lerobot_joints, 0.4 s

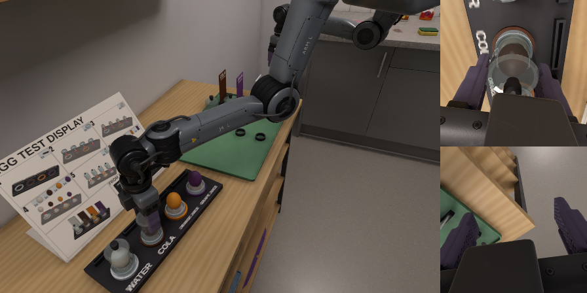R joints 17 -3 -11 80 -1 -97 12, 523 -148 152, 0 0 -100, 0 -100 0, 94. L joints 2 13 79 77 8 -88 10, 113 715 97, 0 4 -100, 99 13 0, 57. Torso joints 667. Base. Camera -367 797 680, 65 -43 -63, -58 -81 -4
{"right_j1.pos": 16.9, "right_j2.pos": -3.5, "right_j3.pos": -10.8, "right_j4.pos": 80.1, "right_j5.pos": -1.0, "right_j6.pos": -97.3, "right_j7.pos": 12.3, "right_grip.pos": 100, "left_j1.pos": 2.1, "left_j2.pos": 12.8, "left_j3.pos": 79.1, "left_j4.pos": 77.0, "left_j5.pos": 7.7, "left_j6.pos": -88.0, "left_j7.pos": 10.4, "left_grip.pos": 60, "t1.pos": 667.5, "forward.pos": 0.0, "left.pos": 0.0, "turn_left.pos": 0.0}

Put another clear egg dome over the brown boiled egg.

{"right_j1.pos": 16.9, "right_j2.pos": -3.4, "right_j3.pos": -10.8, "right_j4.pos": 80.1, "right_j5.pos": -1.0, "right_j6.pos": -97.3, "right_j7.pos": 12.3, "right_grip.pos": 100, "left_j1.pos": 2.6, "left_j2.pos": 14.4, "left_j3.pos": 79.7, "left_j4.pos": 74.3, "left_j5.pos": 7.3, "left_j6.pos": -88.7, "left_j7.pos": 10.0, "left_grip.pos": 53, "t1.pos": 667.5, "forward.pos": -0.2, "left.pos": 0.1, "turn_left.pos": 0.0}
